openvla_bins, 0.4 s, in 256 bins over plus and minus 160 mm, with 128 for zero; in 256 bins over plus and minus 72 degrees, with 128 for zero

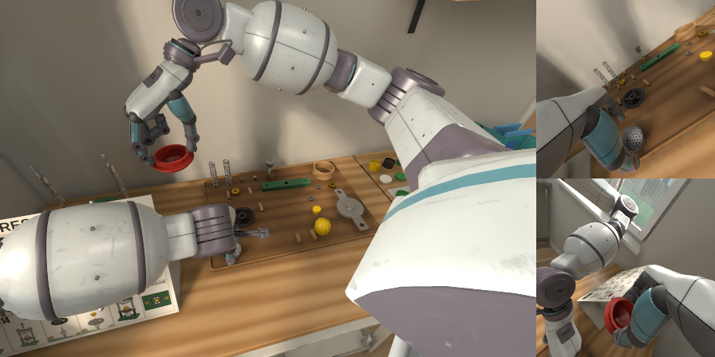R -203 -57 498, 0 75 66, -83 36 -42, 43, tips 21 14 153, 21 99 154, 8 55 79. L -108 181 667, -1 75 66, 20 65 -73, 50, tips 22 -9 153, 21 -106 154, 8 -54 93. Base. Head -52 42. Camera 639, 0 -75 -66

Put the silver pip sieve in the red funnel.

44 135 92 128 119 120 59 128 128 128 128 128 128 128 128 128 128 128 128 128 128 128 110 128 128 128 128 128 128 128 128 128 128 128 128 128 128
